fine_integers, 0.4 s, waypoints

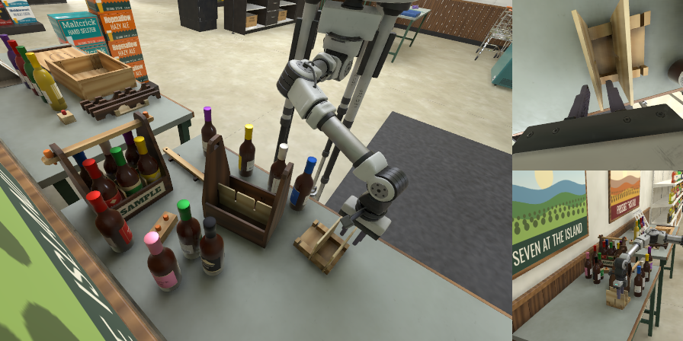R 814 143 93, 0 0 -100, -50 -87 0, 30. Base. Camera 1233 -78 667, -71 -13 -69, -26 96 9
81446,14267,9339,-30315,8132,-38,3026,0,0,0

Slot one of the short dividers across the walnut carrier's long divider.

81440,14267,9351,-30315,8135,-35,0,-2,-4,0
